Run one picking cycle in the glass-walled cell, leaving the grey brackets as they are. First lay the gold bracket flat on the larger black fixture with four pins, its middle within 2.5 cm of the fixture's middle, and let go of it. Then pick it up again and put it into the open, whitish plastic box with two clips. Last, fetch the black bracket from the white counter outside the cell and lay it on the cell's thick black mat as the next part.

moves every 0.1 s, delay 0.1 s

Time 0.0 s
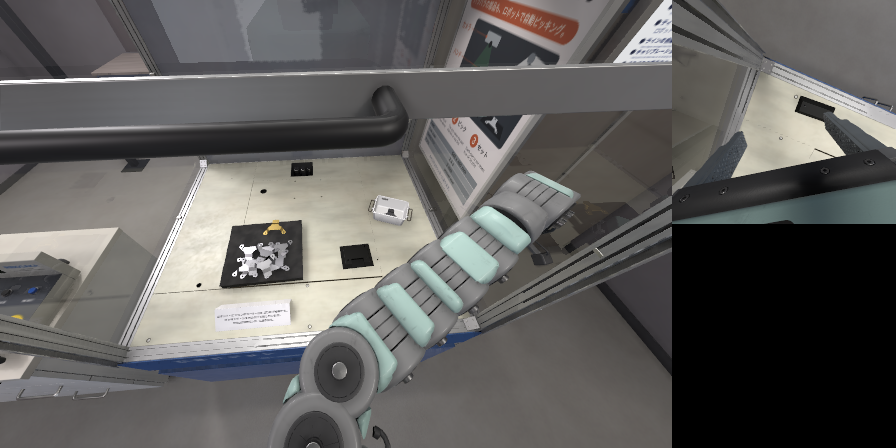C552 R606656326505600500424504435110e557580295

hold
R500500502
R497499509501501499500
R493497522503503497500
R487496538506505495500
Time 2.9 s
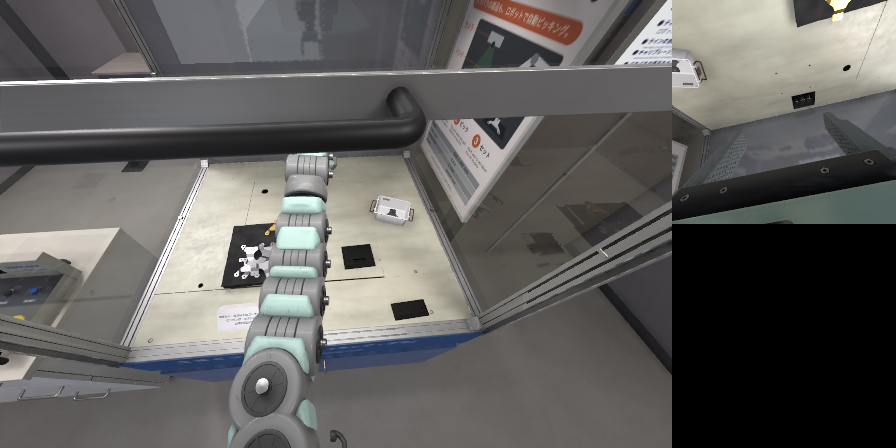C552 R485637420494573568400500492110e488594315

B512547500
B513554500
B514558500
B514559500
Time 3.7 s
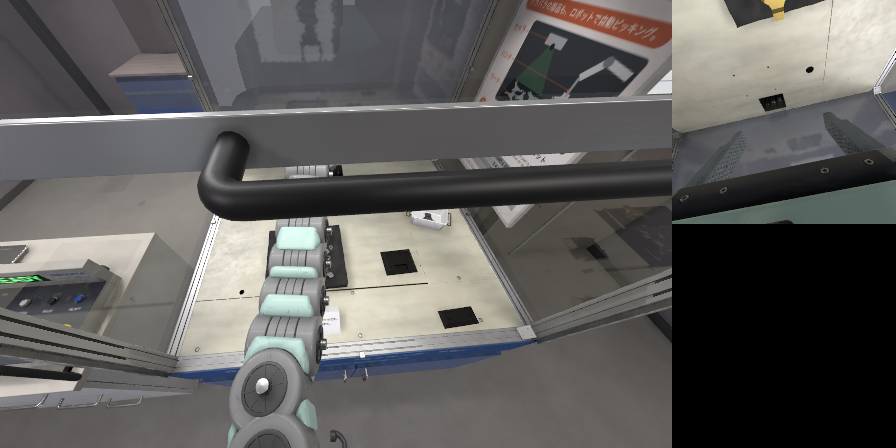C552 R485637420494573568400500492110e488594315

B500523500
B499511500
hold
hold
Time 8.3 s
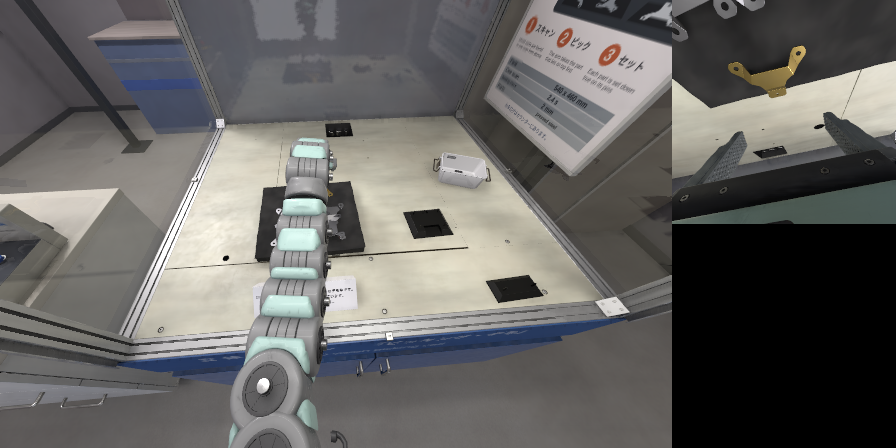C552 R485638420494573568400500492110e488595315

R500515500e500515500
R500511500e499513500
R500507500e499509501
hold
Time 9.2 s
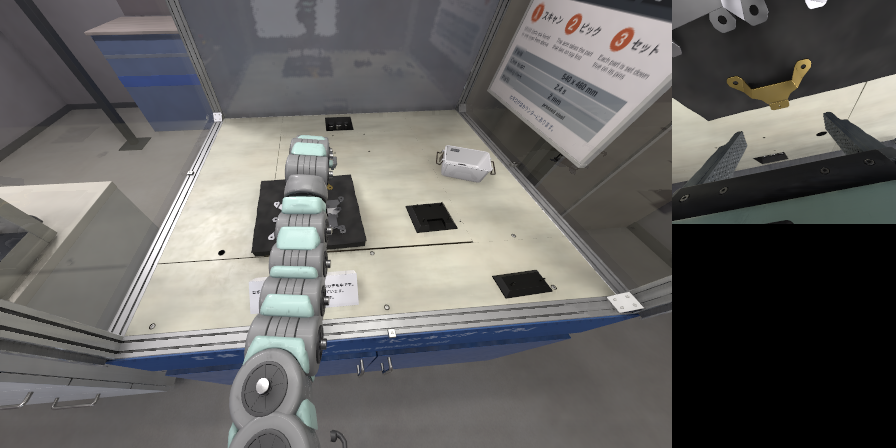C552 R485637420495573568400500492110e488594315

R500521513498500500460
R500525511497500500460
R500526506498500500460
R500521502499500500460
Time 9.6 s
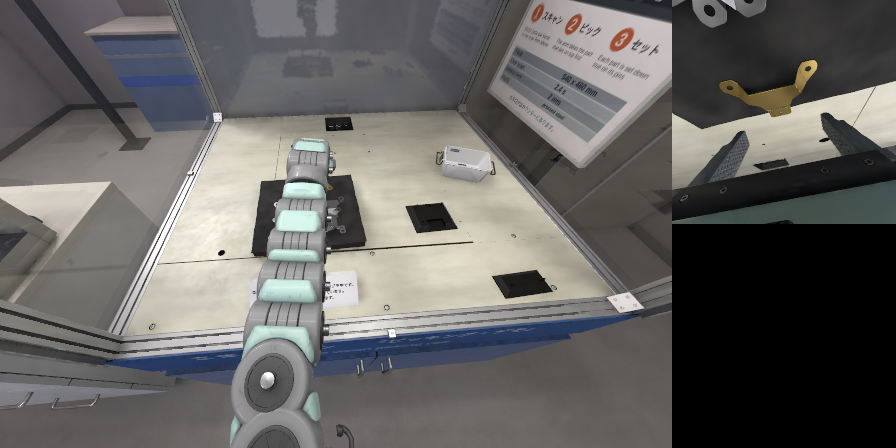C552 R485645424495575566400500492094e489587320

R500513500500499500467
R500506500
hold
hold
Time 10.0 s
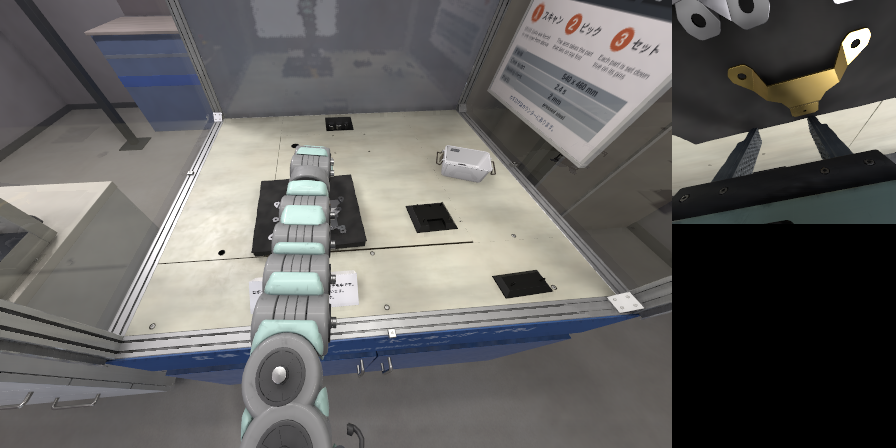C552 R485650425494575566400500491058e490589321

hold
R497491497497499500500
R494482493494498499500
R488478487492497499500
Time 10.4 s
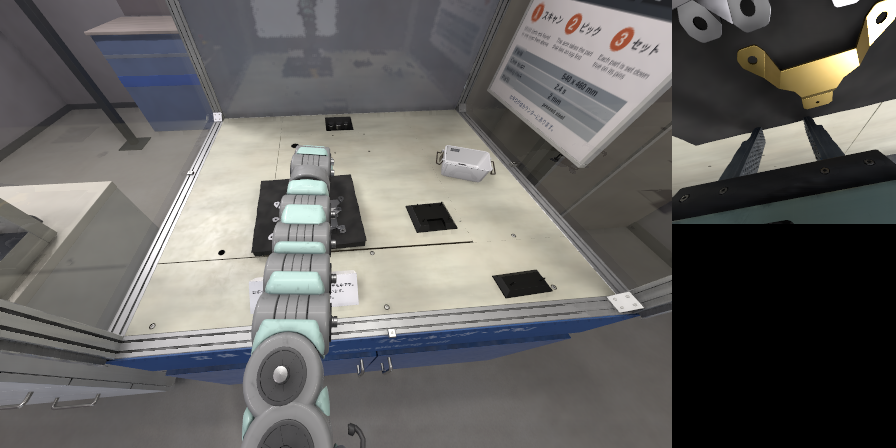C552 R484647424494577564400500490056e490584322

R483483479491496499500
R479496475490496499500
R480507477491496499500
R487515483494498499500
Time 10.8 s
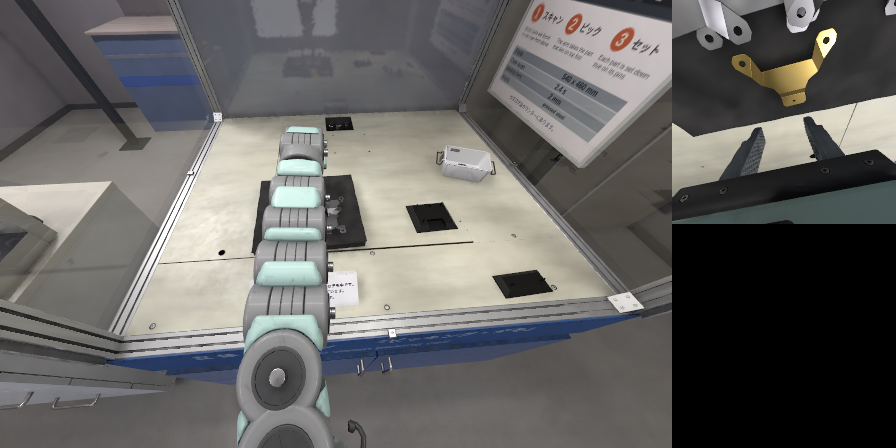C552 R477643416492584554401500485056e486575321

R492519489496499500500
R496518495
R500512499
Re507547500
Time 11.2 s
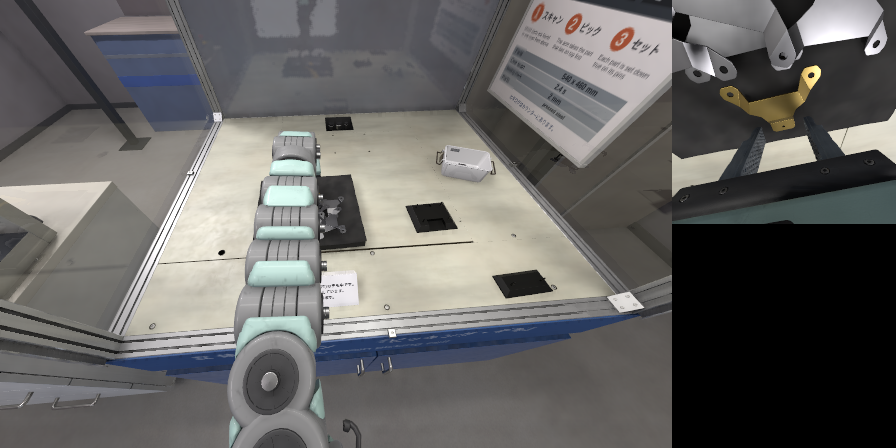C552 R474650412491586550401500483056e484578320

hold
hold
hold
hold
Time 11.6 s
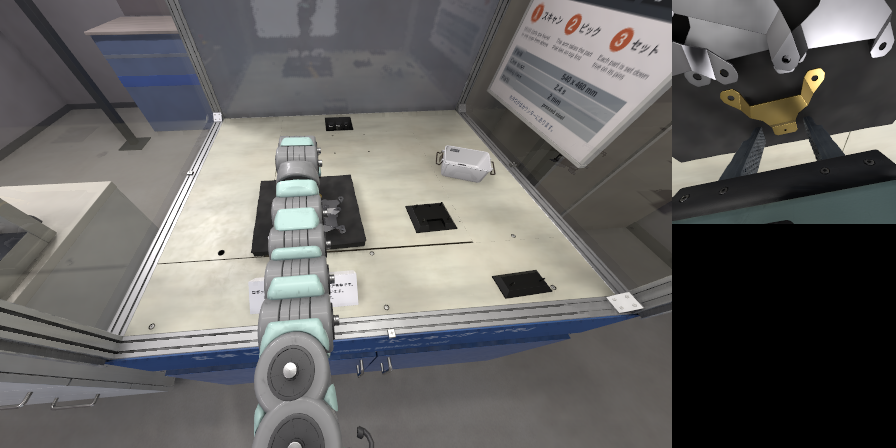C552 R474650412492587549401500483057e486589320

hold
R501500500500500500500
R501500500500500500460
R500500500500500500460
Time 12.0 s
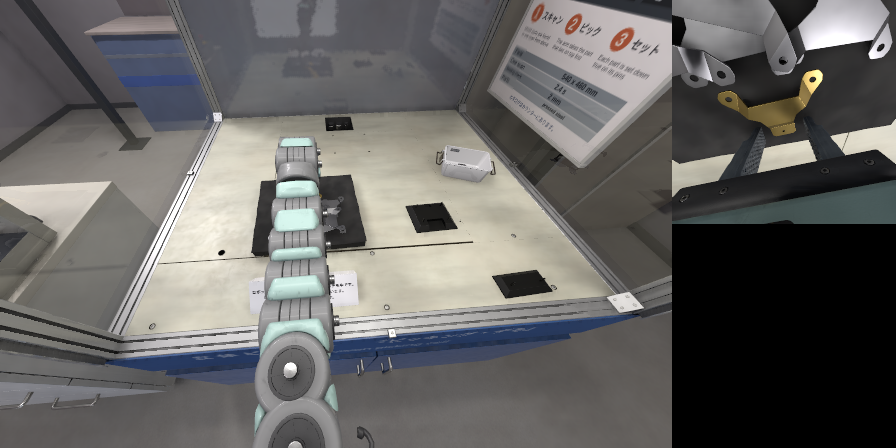C552 R474650412492587549401500483056e486589320

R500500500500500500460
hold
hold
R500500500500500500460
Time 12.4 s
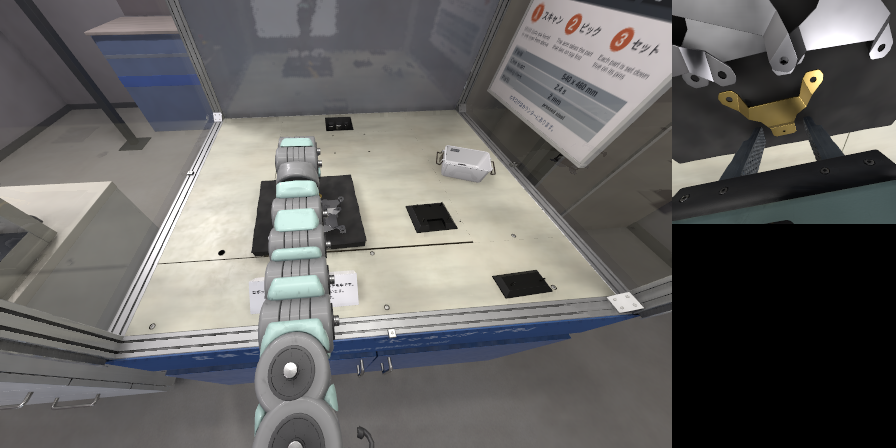C552 R474650412492587549401500483047e486589320

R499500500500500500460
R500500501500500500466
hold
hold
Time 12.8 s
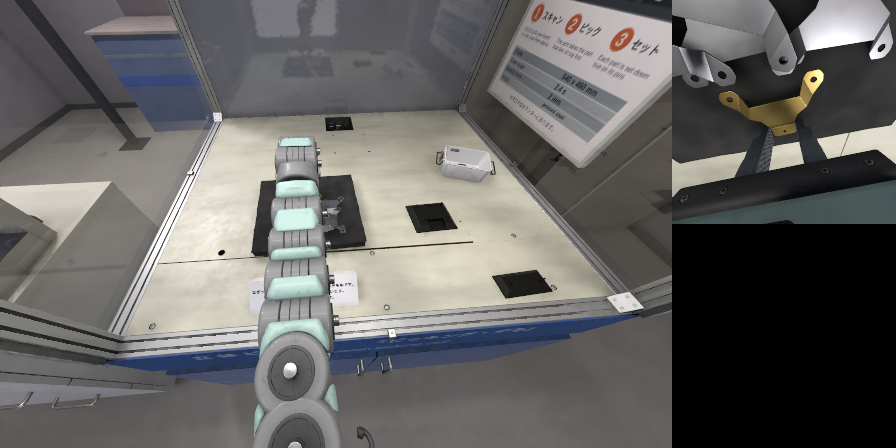C552 R474650412492587549401500483033e486588321

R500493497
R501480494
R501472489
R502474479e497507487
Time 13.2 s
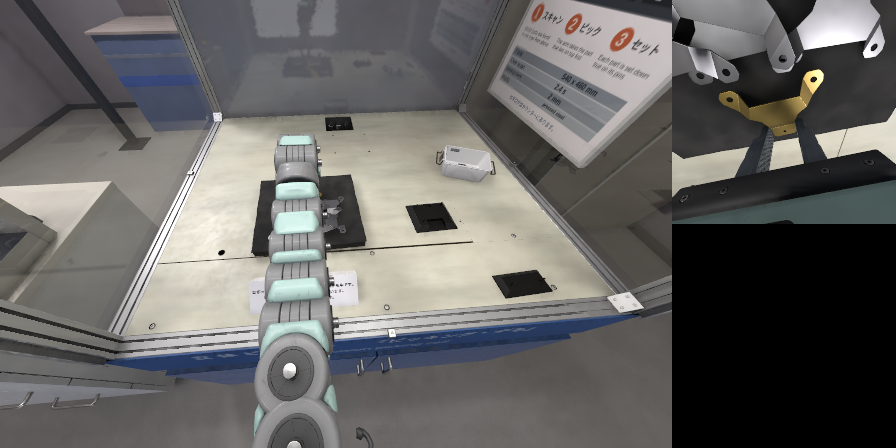C552 R475644410492586550401500483033e486590319

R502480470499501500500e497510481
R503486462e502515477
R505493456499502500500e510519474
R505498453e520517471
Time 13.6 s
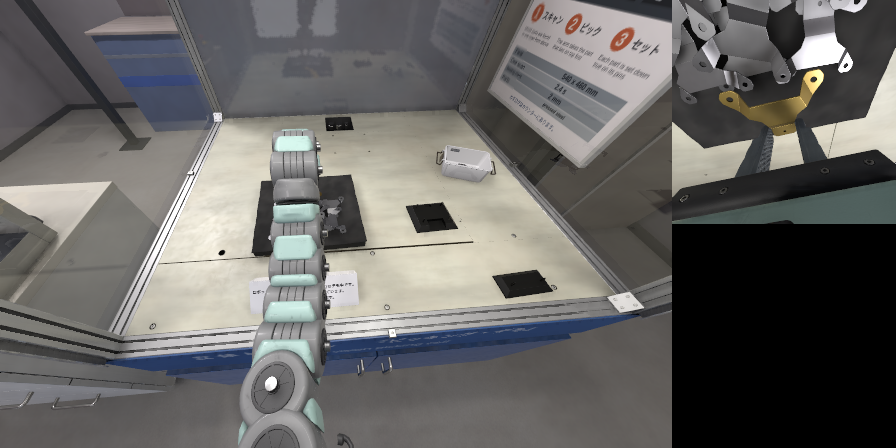C552 R476636396492586551401500485033e489598308

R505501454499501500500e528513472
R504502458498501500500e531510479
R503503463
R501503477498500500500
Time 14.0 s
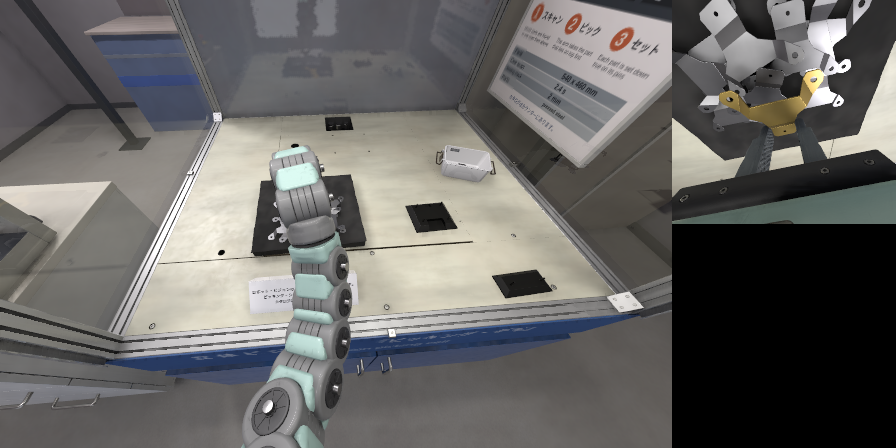C552 R478636377494586551401500487033e502604298

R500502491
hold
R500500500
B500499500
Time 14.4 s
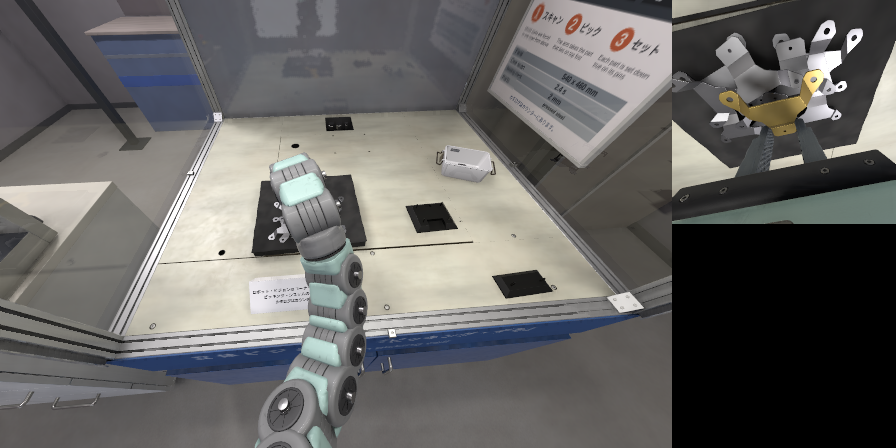C552 R478637373494587550401500487033e503604298

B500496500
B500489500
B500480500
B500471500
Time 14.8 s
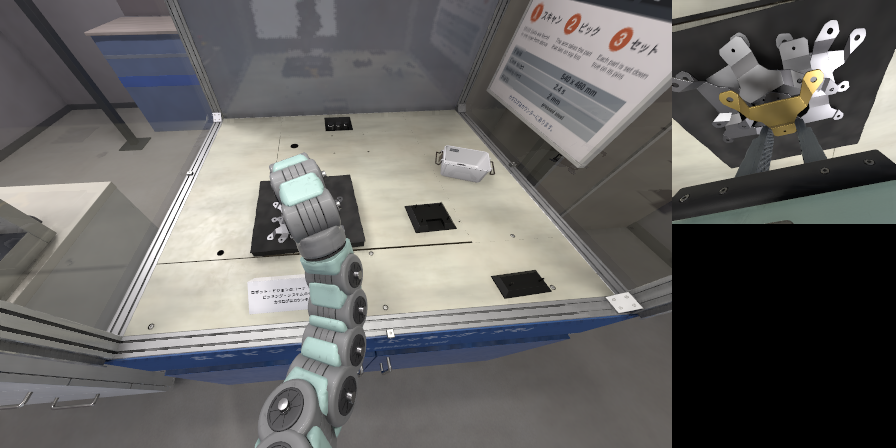C552 R478637373494587550401500487033e505604298

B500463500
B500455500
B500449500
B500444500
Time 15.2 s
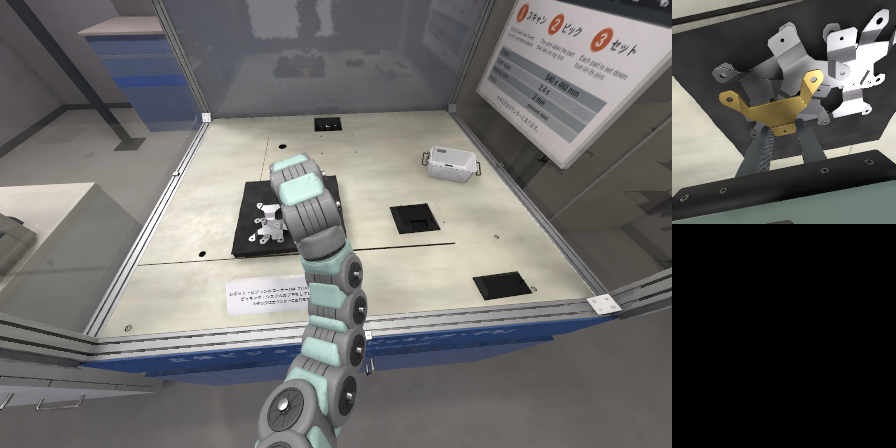C552 R478637373494587550401500487033e507604298

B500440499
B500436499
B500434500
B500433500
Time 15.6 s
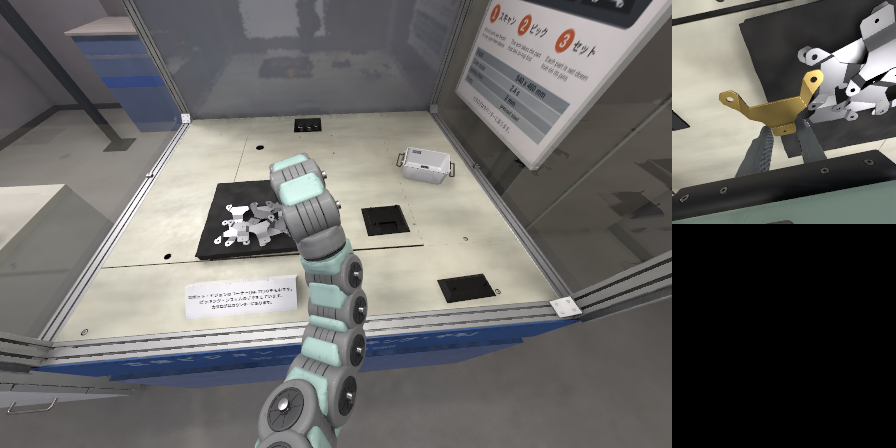C552 R478637373494587550401500487033e507604298

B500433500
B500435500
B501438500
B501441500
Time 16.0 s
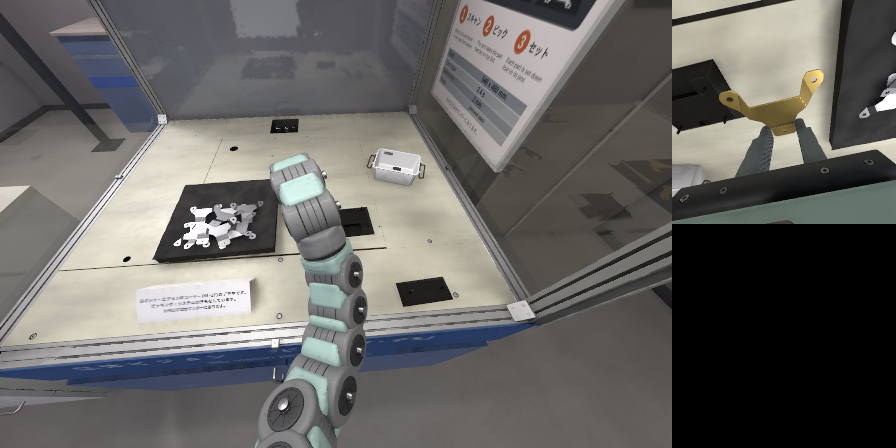C552 R478637373494587550401500487033e507604298

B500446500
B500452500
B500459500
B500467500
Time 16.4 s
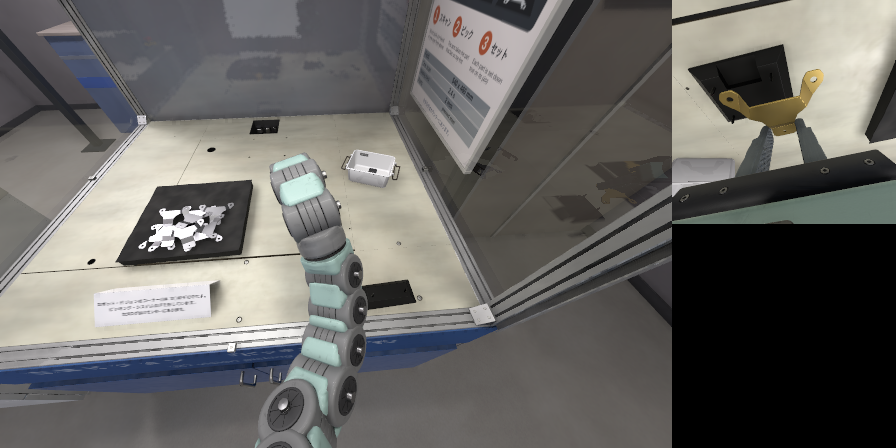C552 R478637373493587550401500487033e505604298

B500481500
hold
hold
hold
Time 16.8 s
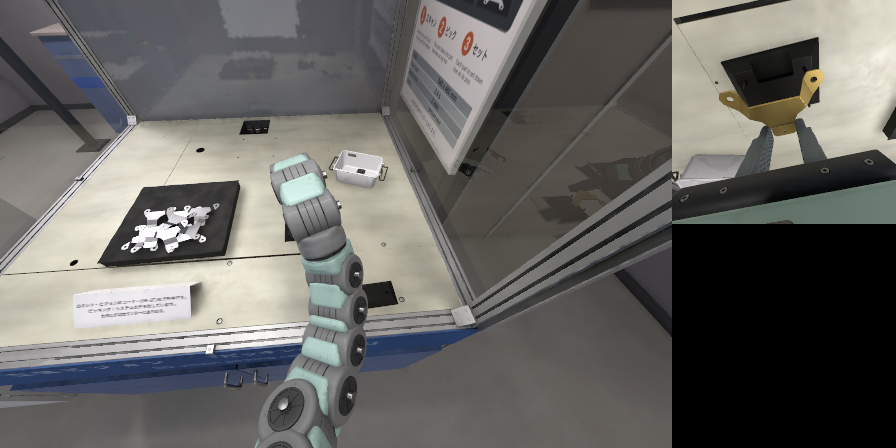C552 R478637373493587550401500487033e503604298

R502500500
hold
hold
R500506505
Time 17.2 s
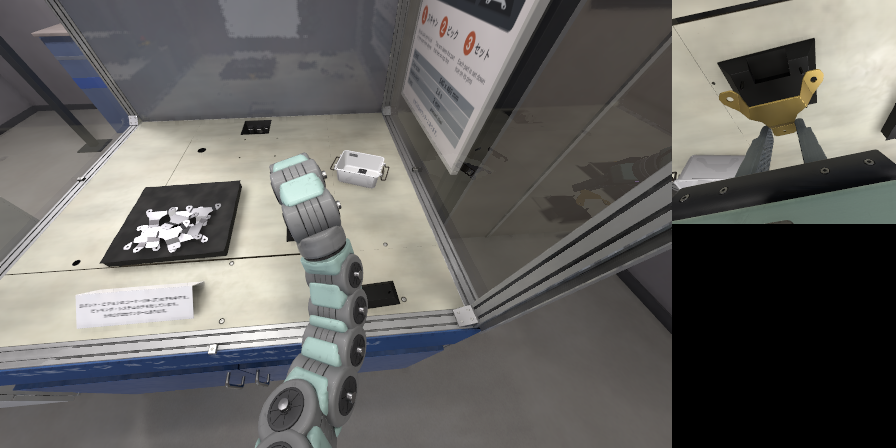C552 R478637373494587550401500487033e504604298

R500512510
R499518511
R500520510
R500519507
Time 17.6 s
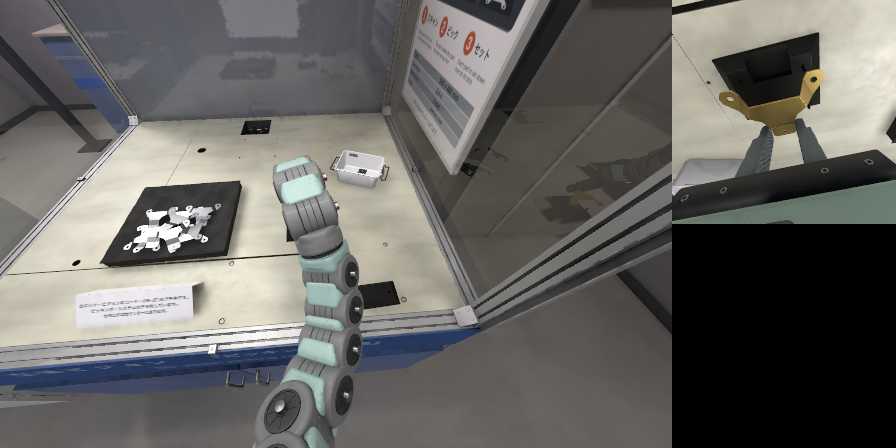C552 R478643377494587549401500487033e501608298

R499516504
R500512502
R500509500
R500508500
